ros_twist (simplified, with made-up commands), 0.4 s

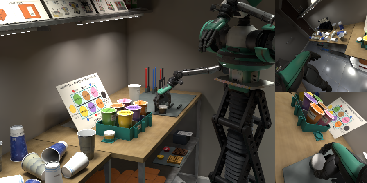R 204 -451 65, 1 -1 -100, 95 -30 1, 60, tips 15 9 124, 24 83 126, 7 85 125, -10 42 58, -21 41 52. L 412 179 530, 0 0 -100, -100 0 0, 96, tips 15 12 123, 21 -106 124, 4 -106 125, -13 -107 122, -28 -104 102. Base. Camera 1519 1323 754, -52 -82 -26, -84 54 -1

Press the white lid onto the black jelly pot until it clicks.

right_twist: {linear: {x: 0.002, y: -0.004, z: 0.036}, angular: {x: 0.00, y: 0.00, z: 0.00}}
right_gripper: {position: 0.068}
right_thumb: {thumb_x: 0.000, thumb_y: -0.006, thumb_z: 0.000}
right_index: {index_x: 0.000, index_y: 0.009, index_z: 0.000}
right_middle: {middle_x: 0.000, middle_y: 0.004, middle_z: 0.000}
right_ring: {ring_x: 0.001, ring_y: -0.003, ring_z: 0.010}
right_little: {little_x: -0.002, little_y: -0.003, little_z: 0.014}
left_twist: {linear: {x: 0.000, y: 0.000, z: 0.000}, angular: {x: 0.00, y: 0.00, z: 0.00}}
left_gripper: {position: 0.096}
left_thumb: {thumb_x: 0.000, thumb_y: 0.000, thumb_z: 0.000}
left_index: {index_x: 0.000, index_y: 0.000, index_z: 0.000}
left_middle: {middle_x: 0.000, middle_y: 0.000, middle_z: 0.000}
left_ring: {ring_x: 0.000, ring_y: 0.000, ring_z: 0.000}
left_little: {little_x: 0.000, little_y: 0.000, little_z: 0.000}
cmd_vel: {linear: {x: 0.000, y: 0.000}, angular: {z: 0.000}}
